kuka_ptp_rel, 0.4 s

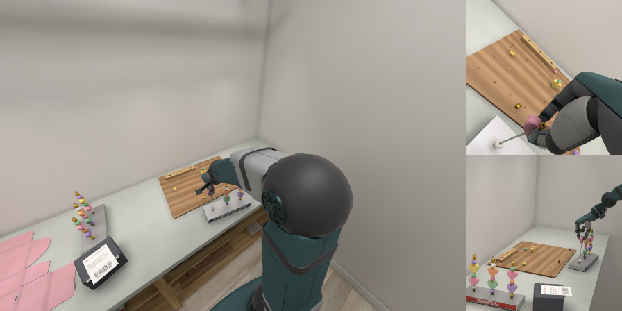R joints 0 1 128 14 -5, 514 16 169, 0 -5 -100, 100 8 0, 2, tips 15 34 124, 16 57 126, 7 43 66. Torso joints 568. Base. Camera 20 135 717, 74 -35 -57, -43 -90 0

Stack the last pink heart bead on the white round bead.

PTP_REL {A1 1.07, A2 -0.02, A3 1.58, A4 -2.30, A5 13.65}
GRIP(0.0)
